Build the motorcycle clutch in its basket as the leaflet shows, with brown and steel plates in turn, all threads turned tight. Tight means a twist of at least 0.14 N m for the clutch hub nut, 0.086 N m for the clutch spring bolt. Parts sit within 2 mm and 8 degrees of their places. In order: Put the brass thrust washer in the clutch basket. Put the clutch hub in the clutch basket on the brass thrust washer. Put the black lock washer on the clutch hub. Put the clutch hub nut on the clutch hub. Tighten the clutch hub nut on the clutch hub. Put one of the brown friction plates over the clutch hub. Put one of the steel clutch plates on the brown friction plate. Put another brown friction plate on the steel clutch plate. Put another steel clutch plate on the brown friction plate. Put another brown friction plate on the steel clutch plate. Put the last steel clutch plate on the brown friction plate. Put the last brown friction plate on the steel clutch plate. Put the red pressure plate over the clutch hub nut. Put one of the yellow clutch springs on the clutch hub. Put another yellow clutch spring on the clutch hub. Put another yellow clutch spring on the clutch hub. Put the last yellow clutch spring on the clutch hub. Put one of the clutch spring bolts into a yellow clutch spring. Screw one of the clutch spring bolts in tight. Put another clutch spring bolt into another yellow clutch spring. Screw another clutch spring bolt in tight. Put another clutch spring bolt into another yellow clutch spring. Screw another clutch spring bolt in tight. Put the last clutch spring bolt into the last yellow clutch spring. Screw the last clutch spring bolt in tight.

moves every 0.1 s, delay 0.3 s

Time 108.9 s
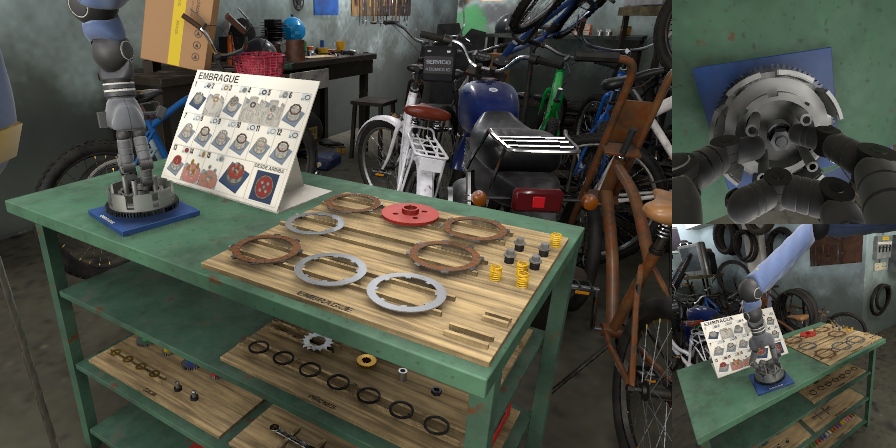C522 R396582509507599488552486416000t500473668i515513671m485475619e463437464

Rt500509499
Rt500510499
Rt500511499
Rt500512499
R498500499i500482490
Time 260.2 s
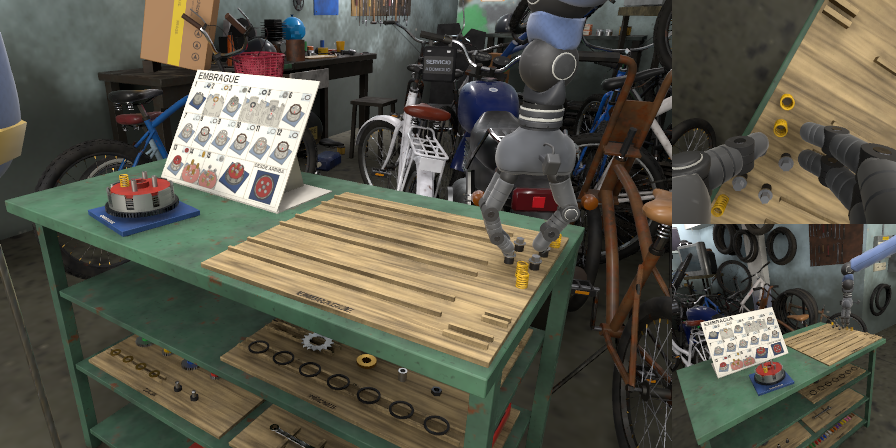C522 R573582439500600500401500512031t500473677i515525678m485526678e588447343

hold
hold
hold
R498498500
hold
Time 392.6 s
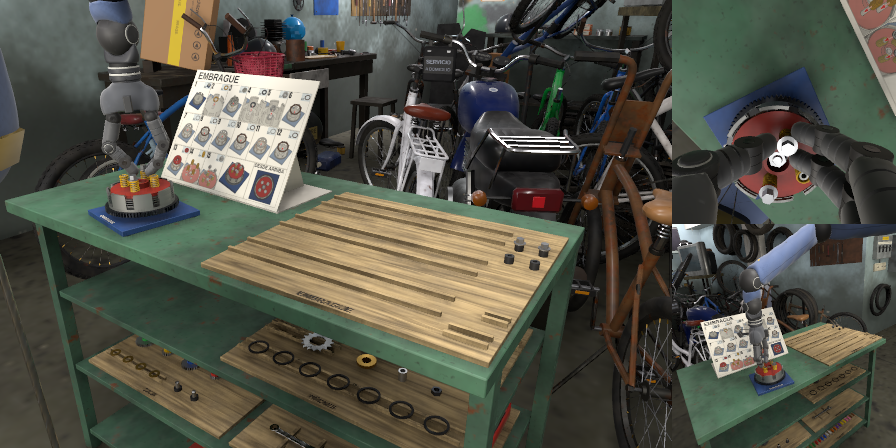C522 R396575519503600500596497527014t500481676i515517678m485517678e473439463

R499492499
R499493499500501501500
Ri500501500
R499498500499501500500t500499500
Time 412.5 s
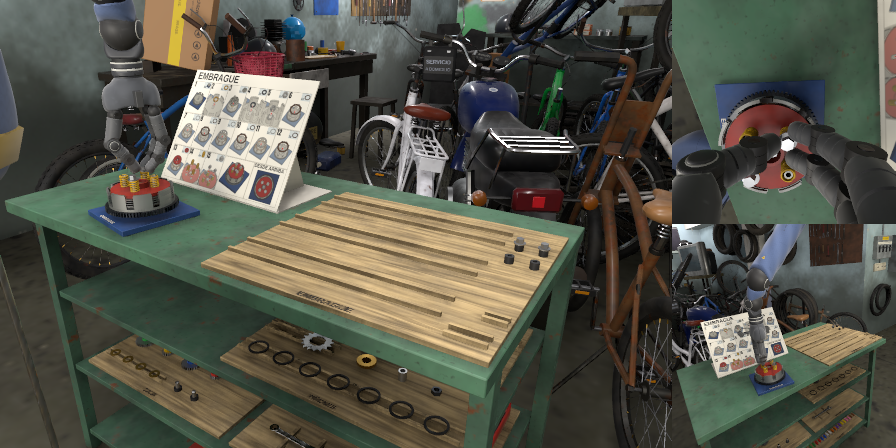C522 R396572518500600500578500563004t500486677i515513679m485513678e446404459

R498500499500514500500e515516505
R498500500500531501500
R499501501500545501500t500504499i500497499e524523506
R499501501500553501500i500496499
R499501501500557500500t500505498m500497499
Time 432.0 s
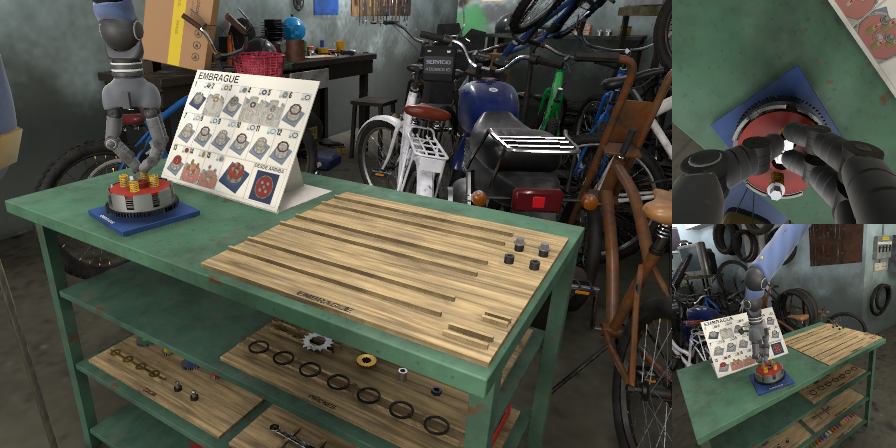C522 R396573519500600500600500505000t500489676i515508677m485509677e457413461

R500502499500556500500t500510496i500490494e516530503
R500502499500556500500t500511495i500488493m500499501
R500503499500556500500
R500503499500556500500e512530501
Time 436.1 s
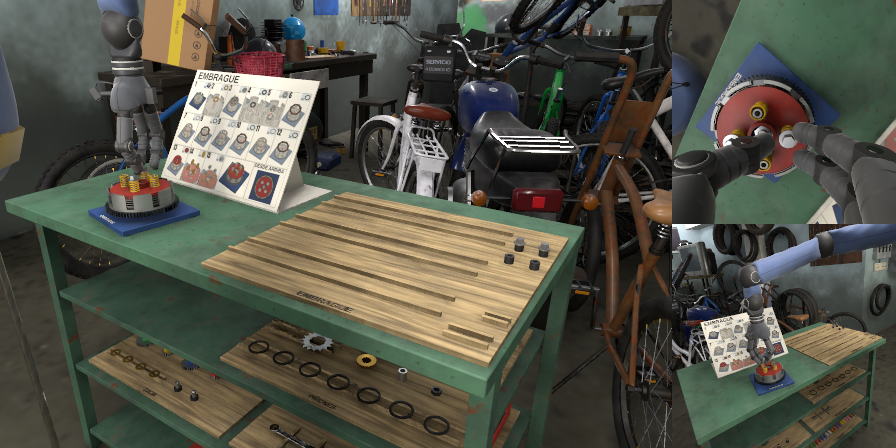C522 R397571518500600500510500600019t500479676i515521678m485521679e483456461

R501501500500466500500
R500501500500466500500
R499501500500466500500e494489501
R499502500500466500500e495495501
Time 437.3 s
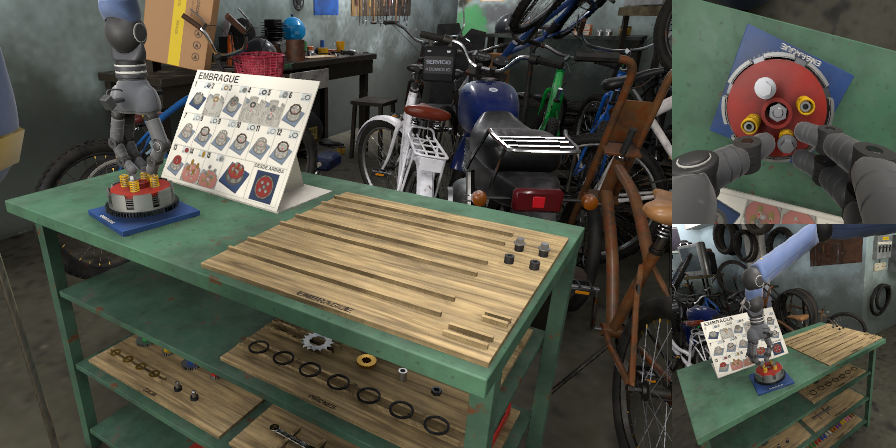C522 R398573518500600500409500542018t500479677i515520678m485520678e478438462

R499499501500469500500
R500498501500470500500e490489501
R499498500501481500500
hold
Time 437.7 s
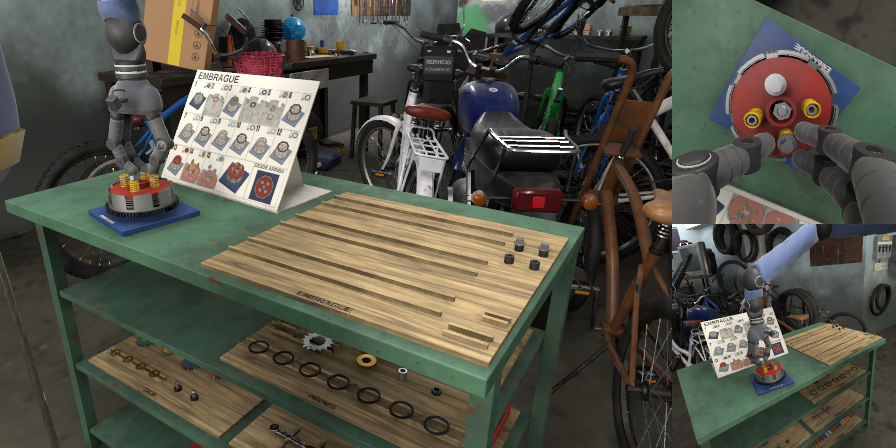C522 R398574519500600500402500520018t500479677i515520678m485520678e476436462

R499499499500499500500
hold
hold
Rt500511499i500489499m500489499
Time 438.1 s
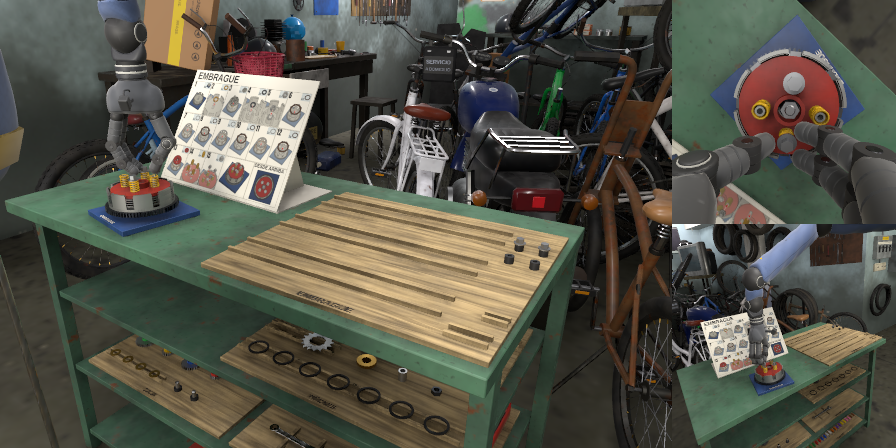C522 R398574519500600500400500497018t500479677i515520678m485520678e474432462

Ri500486497
hold
Rt500510497i500488495m500491497
Rt500514495i500486494m500487495
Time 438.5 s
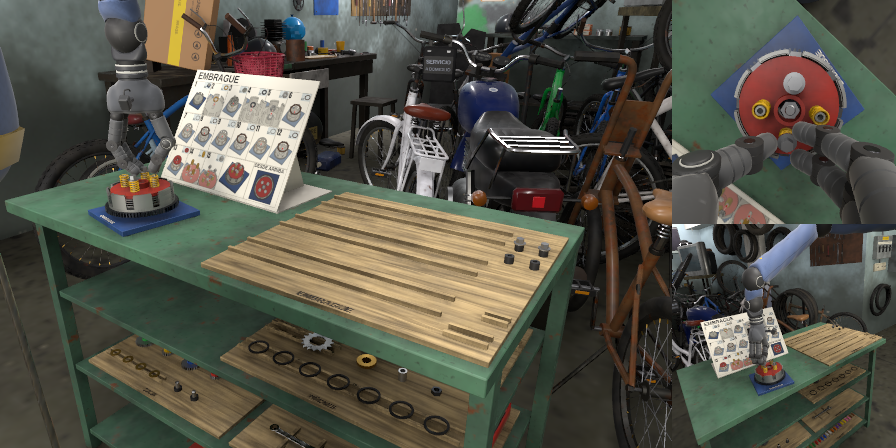C522 R398573519500600500400500497008t500484677i515515678m485515678e474432462

Rt500517493i500486493m500485494
Rt500519491i500485492m500486494
Rt500520490i500484491
Rt500522488i500483491
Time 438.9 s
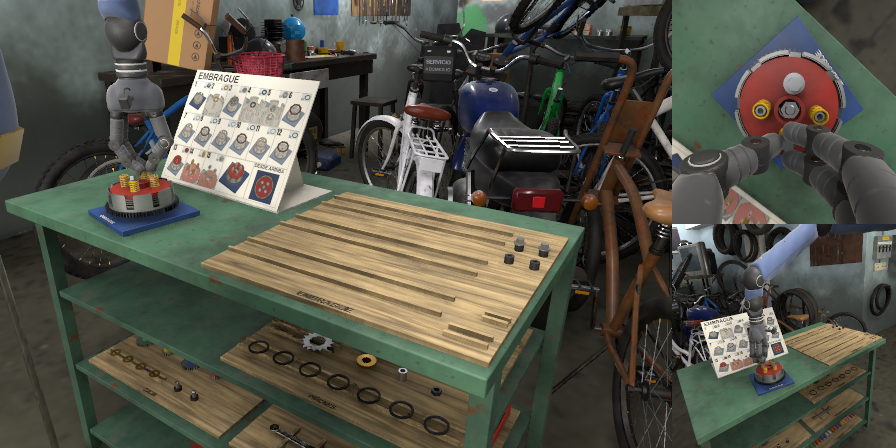C522 R398573519500600500400500497000t500488677i515508676m485508677e474432462

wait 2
R499504500
R499506500500503499500
R499506500500515499500
R499506499500529500500t500502499i500498499m500500501e504520501
R499506499500541500500t500504499i500498499e507523500
R499506499499544500500t500506498i500497498e505524501
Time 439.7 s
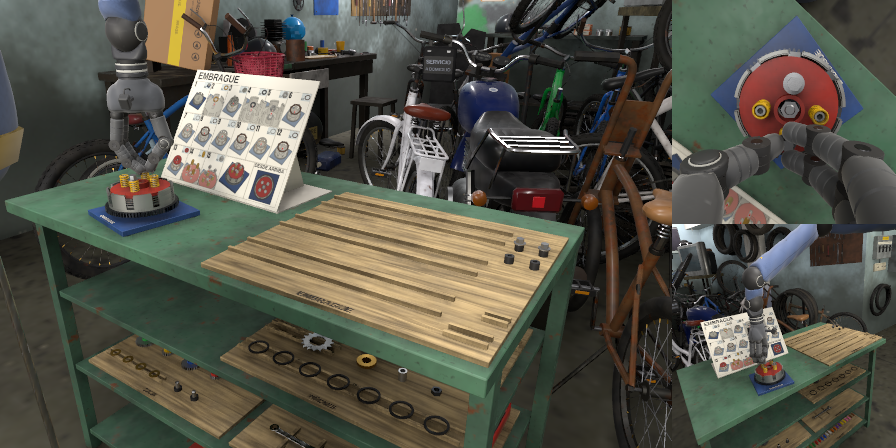C522 R398573519500600500400500498000t500489676i515507676m485508676e475433462

R499506499499531500500t500508497i500497498
Rt500511496i500496498m500498501
R499506499500503499500t500513495i500496497m500496501
hold
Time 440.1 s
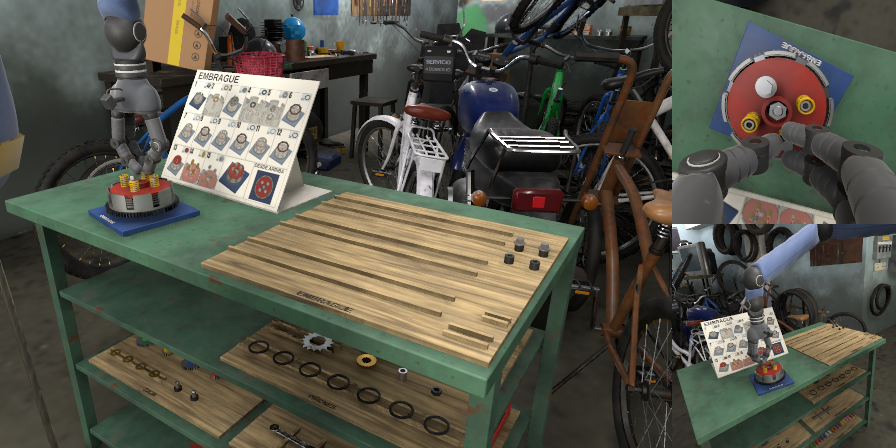C522 R398573518499600500411499547000t500487676i515507676m485510677e478439462

hold
R500504499t500502500i500499500m500498500
R500502499t500501500i500499500m500499500
R500501499t500499500i500501500m500501500
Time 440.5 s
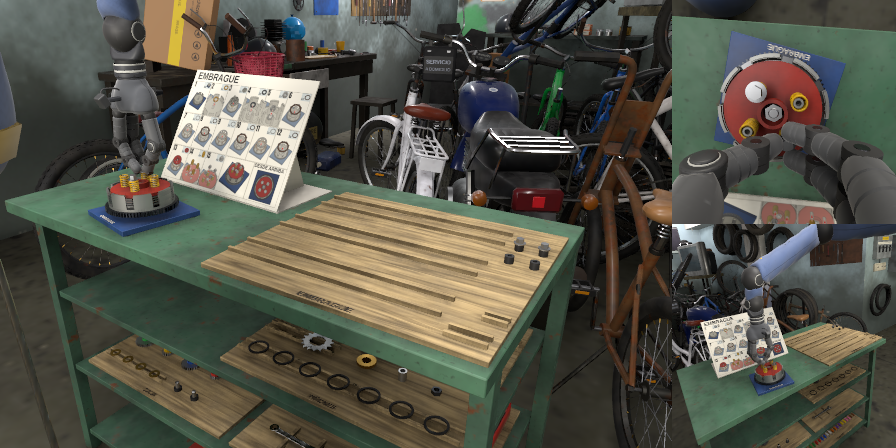C522 R398573518500600501417500556000t500488676i515507676m485510677e478440462

R500500499t500498500i500502500m500502500
R500499499t500497499i500504499m500504500
R499498499500499500500t500495500i500505500m500505501
R499498500500493500500t500493500i500510501m500509501
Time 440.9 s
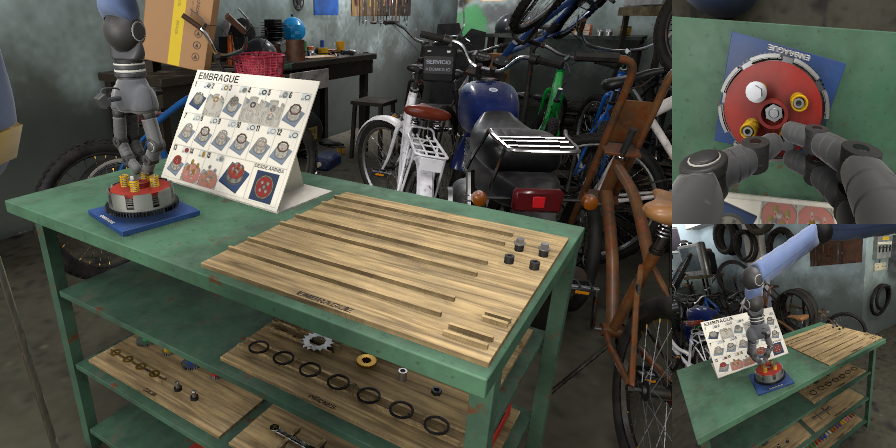C522 R398573518500600500417500556000t500487677i515507676m485510677e478440462

R499499500500486500500t500495500i500511502m500507501
R499500499500481500500i500507502m500504501
R499500499500478500500
R500500500500477499500e491491501
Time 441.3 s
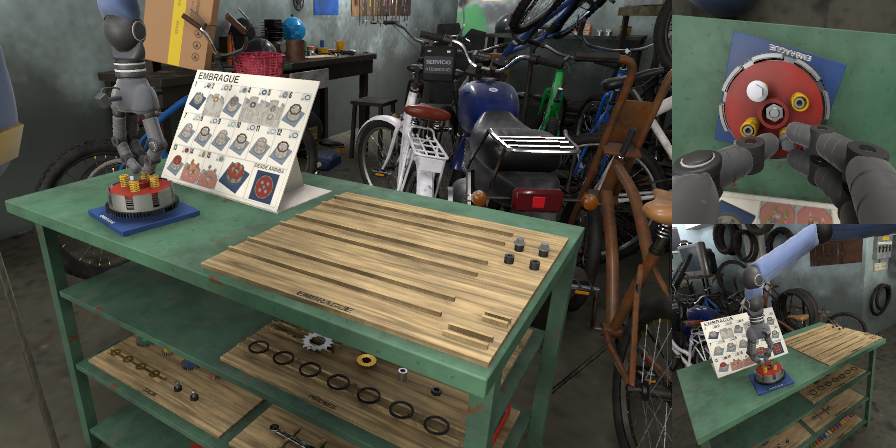C522 R398573519500600500414500550013t500481677i515514677m485517677e478439462

R499501500500478499500
R498500500500486500500
hold
hold
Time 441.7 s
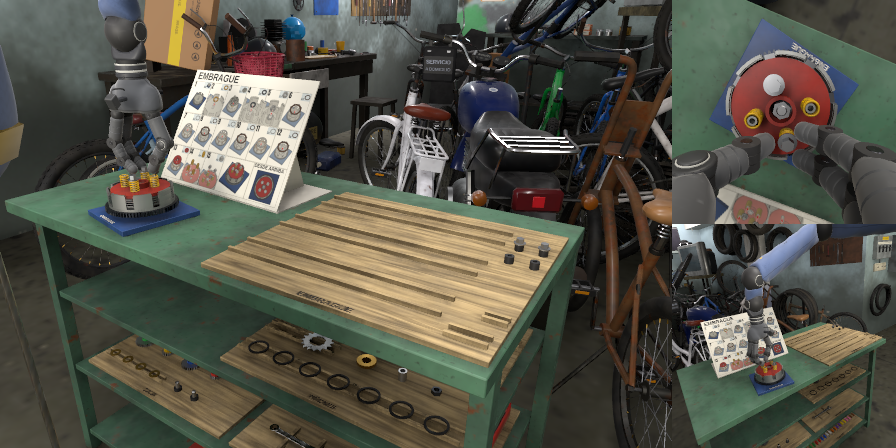C522 R398573519500600500403500525018t500479676i515520678m485520678e477436462

hold
R499499499500515500500
R499499499500527500500
R500500499500521500500e503510500
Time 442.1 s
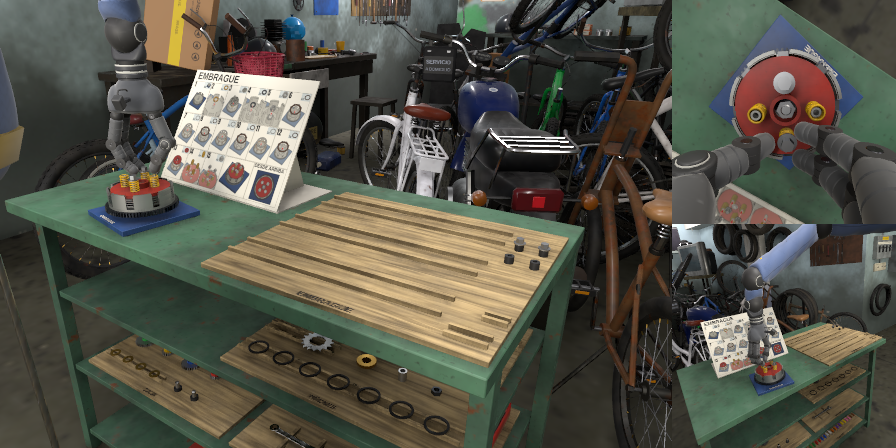C522 R398573519500600500401500513018t500479676i515520678m485520678e476435462

R499499499500508500500
hold
hold
Rt500511499i500489498m500489498
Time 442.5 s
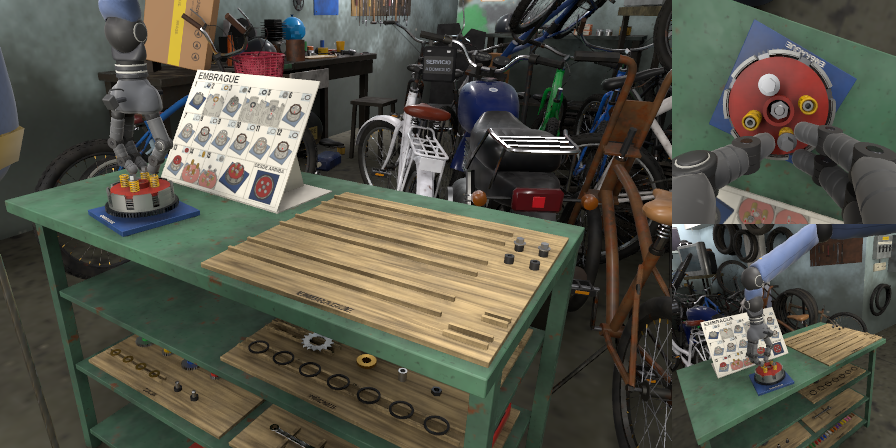C522 R398574519500600500407500537018t500479676i515520678m485520678e477438462

Ri500487497
hold
Rt500508499i500489497m500492499
Rt500512498i500486496m500490499
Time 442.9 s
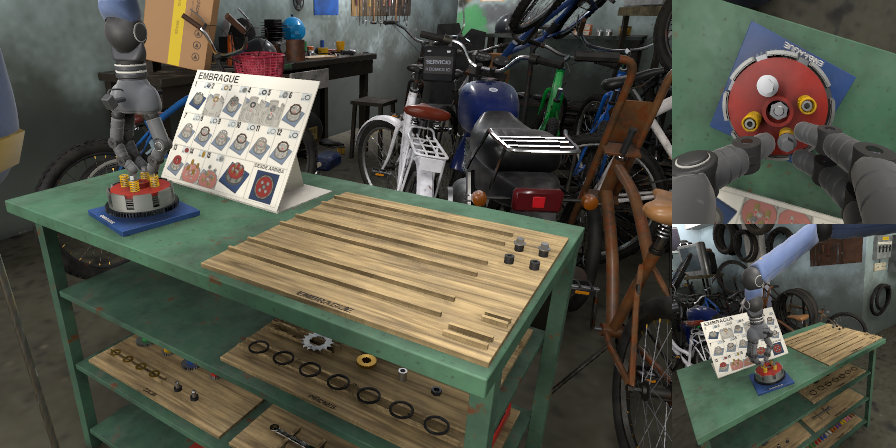C522 R398573519500600500408500538014t500481676i515518678m485518678e477437462

Rt500514496i500486495m500489498
Rt500516493i500485493m500489497
Rt500518491i500484492m500490496
Rt500519488m500491495
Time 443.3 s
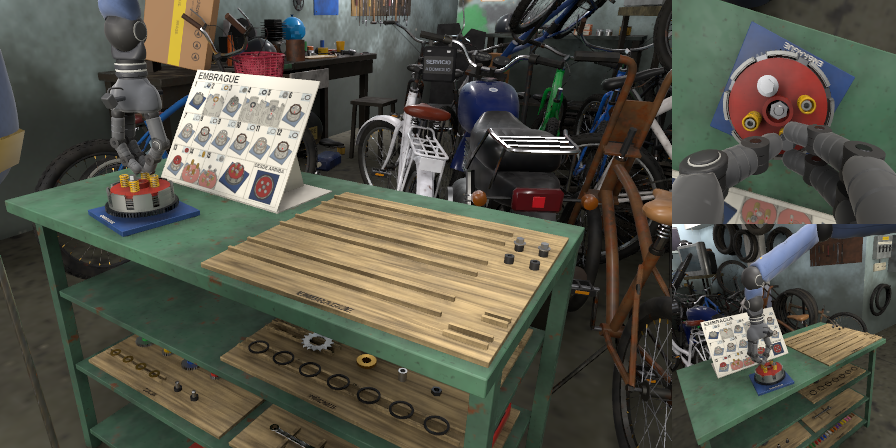C522 R398573519500600500407500538000t500487677i515508677m485509677e477437462

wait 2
R500502499t500503499i500498498m500501500
Rt500505499i500497497
R500504499t500507499i500495496m500502500
R499506499500503499500t500509498i500493495
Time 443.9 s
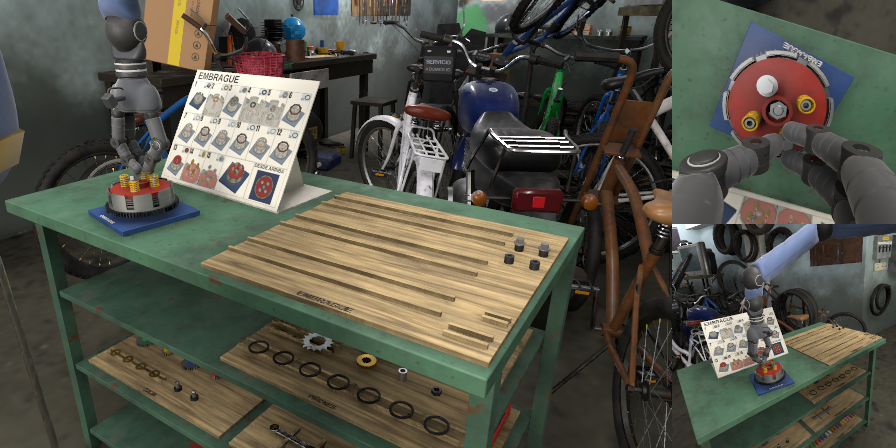C522 R398573519499600500407499538000t500488676i515508677m485508677e478437462

R499506499500515499500t500510496i500490494m500500499
R498506499500529500500t500510495i500487493m500498500
R498506499500541501500
R498505499500544501500
R499505499499530500500e501515501
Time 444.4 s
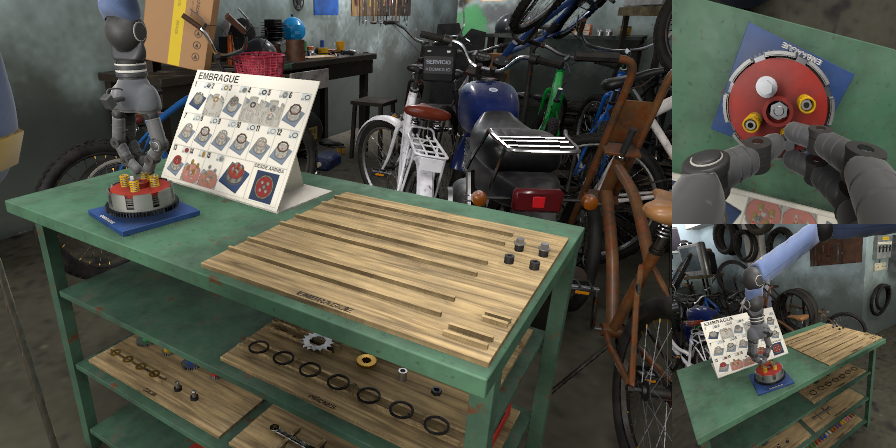C522 R398573518500600500411500546000t500489676i515509676m485510676e478439462

R499505500499513500500
Rt500502500i500497500m500496501
Rt500503499i500496500m500494501
Rt500505499i500495500m500491501
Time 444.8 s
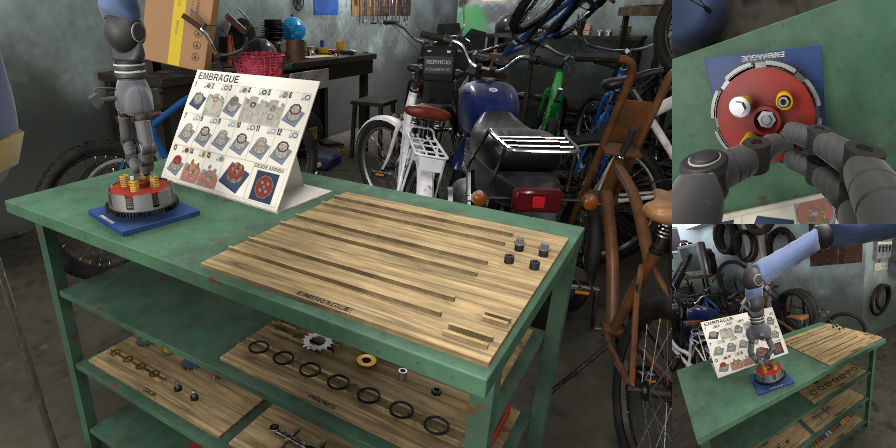C522 R398573518500600500445499584000t500489676i515508675m485511676e481446462

Rt500505498i500497499m500494500
R500504498t500502499i500500499m500499499
R501502498t500500499i500503499m500503499
R500501498t500499499i500504499m500504499
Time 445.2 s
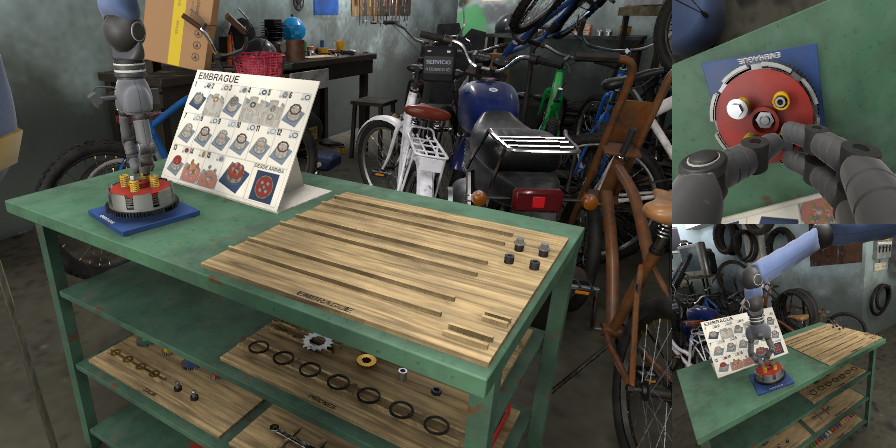C522 R397573518500600500447500585000t500487677i515506676m485509677e480445462

R500500499t500497500i500505500m500505500
R500498499t500494501i500506501m500506501
R500497499500499499500t500493501i500510502m500509502
R499498499500492499500i500511502m500505501
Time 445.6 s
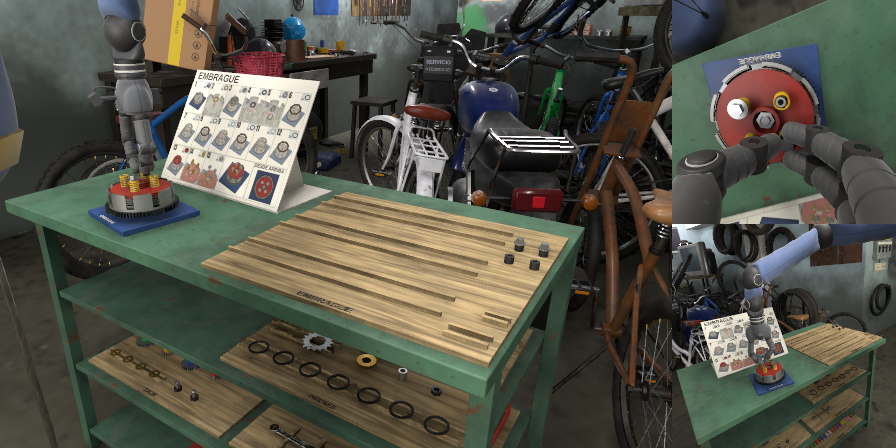C522 R397573518500600500447500585000t500486676i515507676m485511676e481446462

R499499499500485500500m500503501
R499500499500480500500i500503501
R499500500500478500500e495493501
R499500500500477500500i500499500
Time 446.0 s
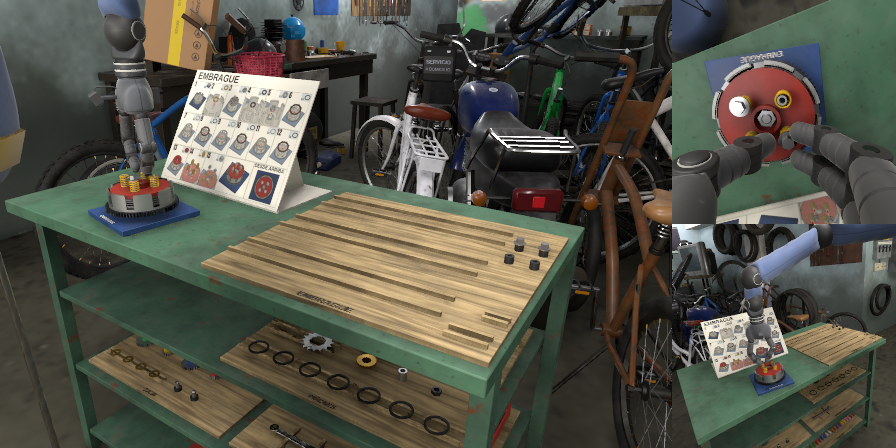C522 R398573518500600500444500583016t500480677i515517677m485519677e480445462

R499500500500479500500i500499500
R499500500500487500500
hold
hold
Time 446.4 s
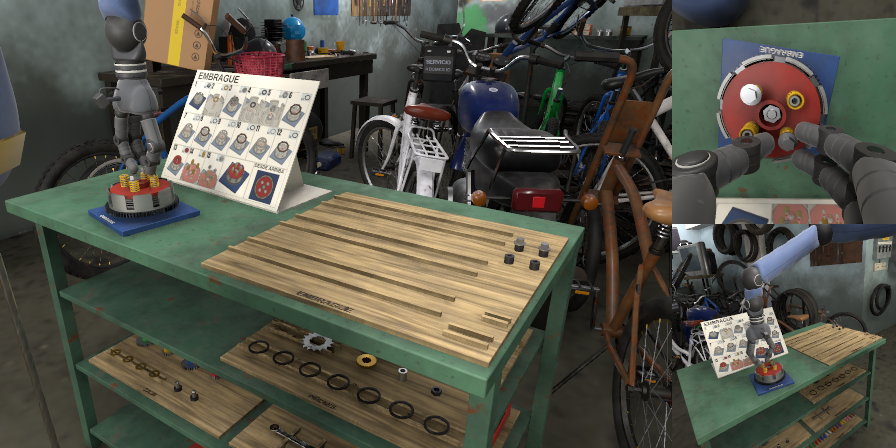C522 R398573518500600500421500562019t500479677i515520678m485519678e479441462

R499499499501503500500
R499499498500516500500e501507500
R499499498500527500500
R499499499500521500500
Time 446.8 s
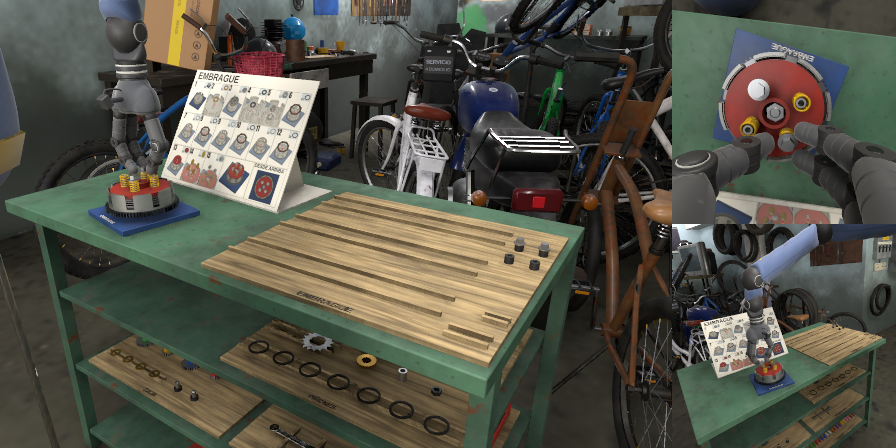C522 R398573519500600500415500552018t500479677i515520678m485519678e479441462

R498499499500509500500
hold
hold
Rt500511499i500489499m500489499
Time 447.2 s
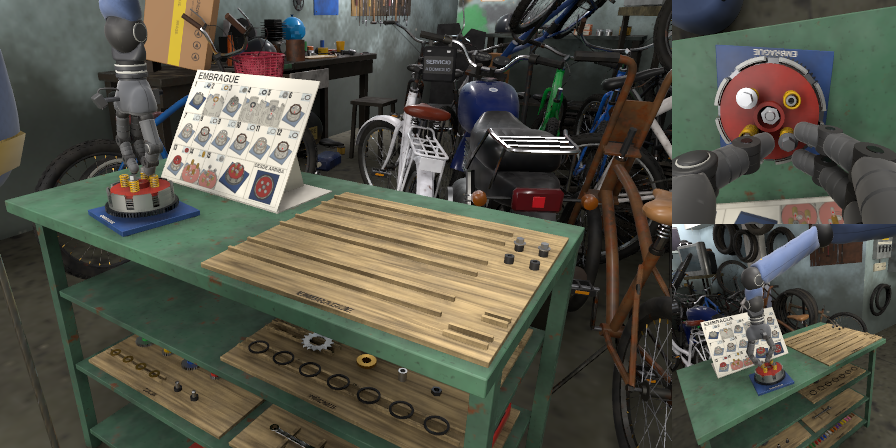C522 R398573518500600500432500573018t500479677i515519678m485519678e480443462

Ri500487497
hold
Rt500508498i500487496m500491498
Rt500512497i500485495m500488497
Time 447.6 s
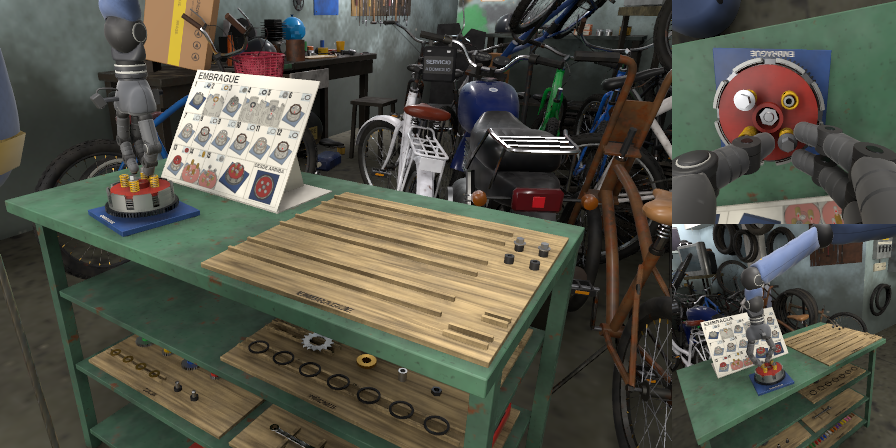C522 R398573518500600500433500574014t500481677i515518678m485517678e480444462

Rt500514495i500485495m500487496
Rt500516493i500484492m500489496
Rt500518491i500484491m500489495
Rt500520489i500484492m500490494
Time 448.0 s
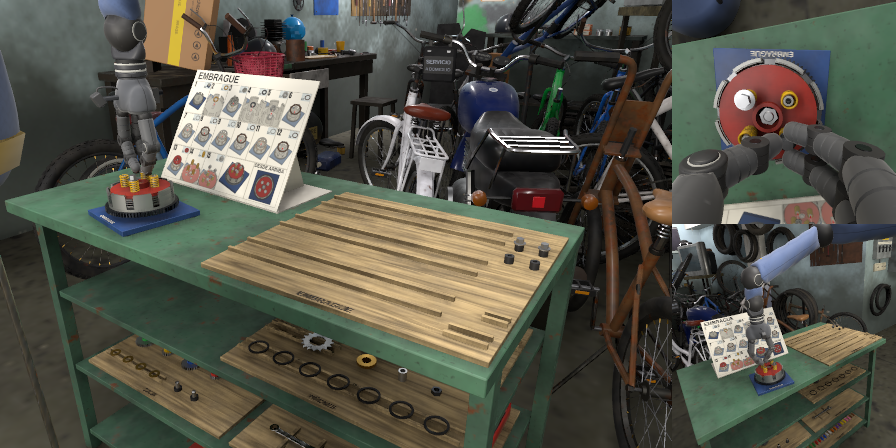C522 R398573518499600500433500574000t500487677i515508677m485508677e480443462

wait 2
Rt500502499i500497498m500500499
Rt500503498i500496496
R500504499t500505498i500495496
R500505500500502499500t500507497i500492495m500499500
R499505499500515499500t500508497i500490495m500498501
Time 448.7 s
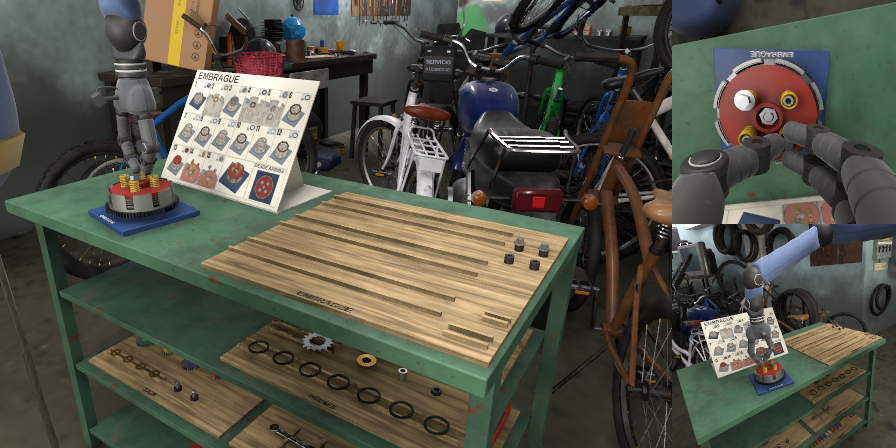C522 R398573518499600500433499574000t500488676i515508677m485509677e481443462

R499505499500530500500t500510496i500487494m500497501e501516501
R499505499500541500500e503521499
R499505499499544500500t500503500i500498500m500497501e502523499
R500505499499530500500t500505499m500495500e501517499
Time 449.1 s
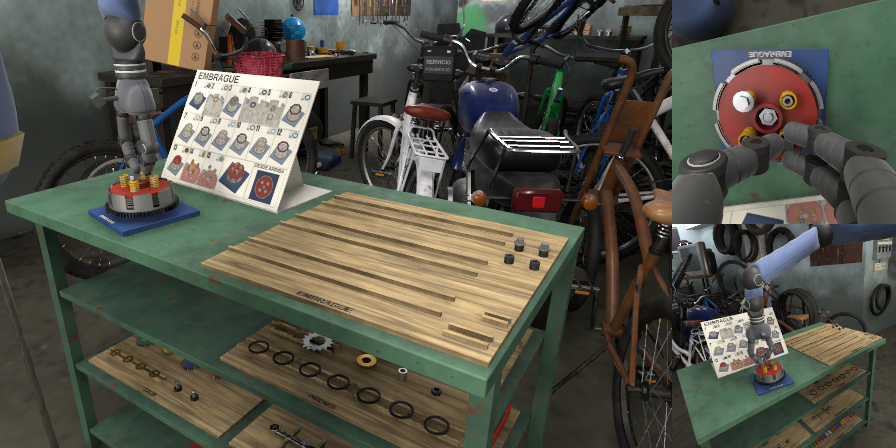C522 R398573518500600500439500579000t500488676i515508675m485510676e480445462

R500506499t500508498i500502501m500491499
R501506499500503500500t500511496i500505501m500488498
Rt500513494i500508501m500487496
R501506499t500515493i500509502m500485495
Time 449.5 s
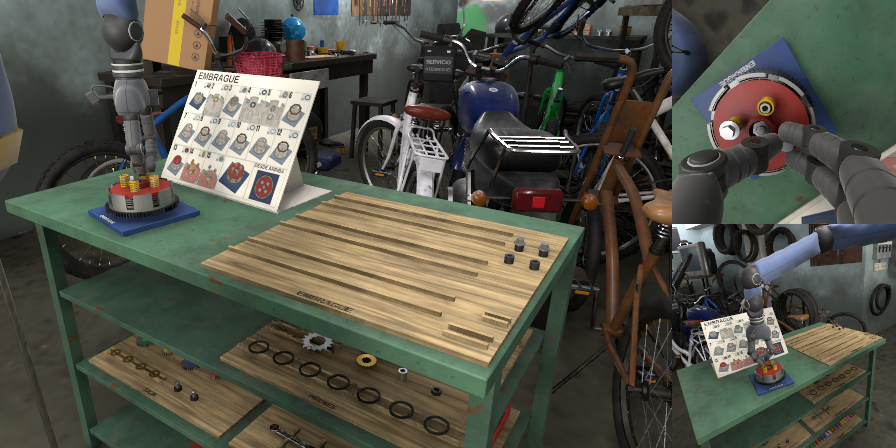C522 R397573518500600500486500599000t500487677i515504675m485512678e481450462

Rt500512494i500507502m500488496
R501504499t500504499i500502502m500496499
R501502499t500499500i500500501m500501500
R501501499t500497500i500502501m500502500
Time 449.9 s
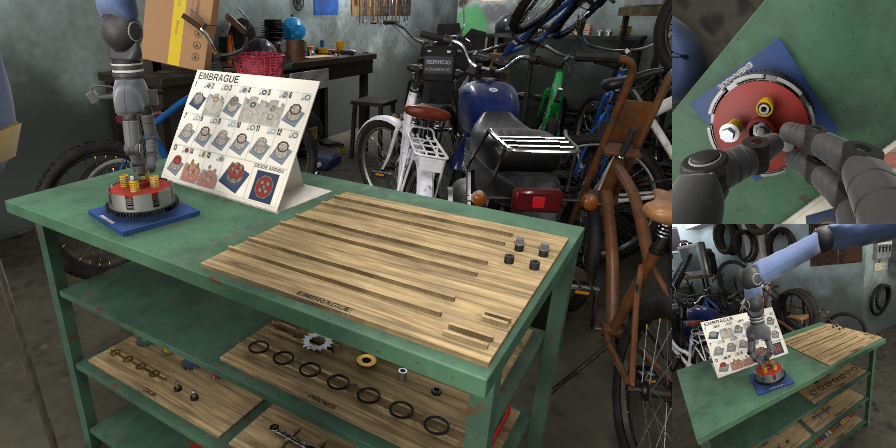C522 R397573518500600501488499599000t500488677i515505674m485512678e482450462

R501500499t500496500i500503501m500504500
R501499499t500495500i500505501m500505501
R501498499499499500500t500493500i500513503m500509501
R501498499500493500500t500495500i500517504m500508500
R501499500500486500500i500519505m500504500
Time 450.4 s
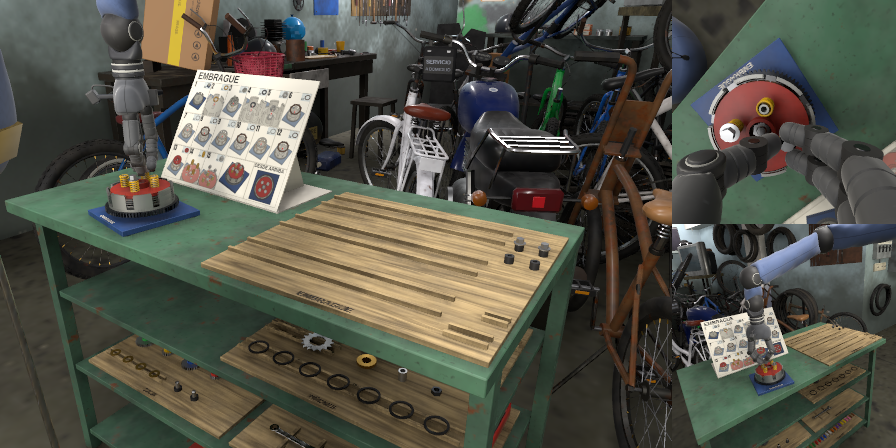C522 R397573518500600501489499599001t500485677i515505674m485513678e482450461

R500501500500481500500i500510503m500500499
R499501500500478499500i500501501m500498500
R499500500500477499500i500496500e493493502
R499500500500478500500
